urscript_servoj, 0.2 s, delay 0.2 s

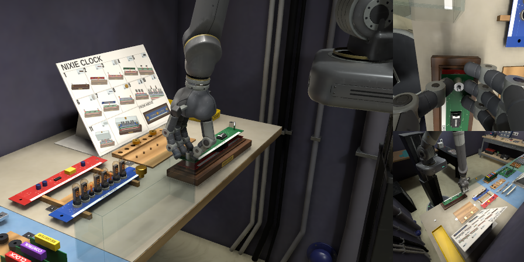R joints -19 37 -2 132 -17 7 45, 449 106 88, 10 -2 -99, 96 -25 10, 14, tips 0 -19 176, 30 17 177, 0 18 178, -30 16 178. Torso joints 890. Base. Camera 135 1078 541, 27 -89 -36, -95 -30 3
servoj([-0.3372, 0.6446, -0.0381, 2.3018, -0.3002, 0.1306, 0.7934])
rq_move(232)
set_thumb([0.000, -0.019, 0.176])
set_index([0.030, 0.017, 0.177])
set_middle([0.000, 0.018, 0.178])
set_ring([-0.030, 0.016, 0.178])
set_torso([0.890])
set_base([0.000, 0.000, 0.0000])

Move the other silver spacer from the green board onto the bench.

servoj([-0.3340, 0.6308, -0.0346, 2.3061, -0.3022, 0.1416, 0.7885])
rq_move(255)
set_thumb([0.000, -0.015, 0.175])
set_index([0.030, 0.016, 0.178])
set_middle([0.000, 0.014, 0.177])
set_ring([-0.030, 0.015, 0.178])
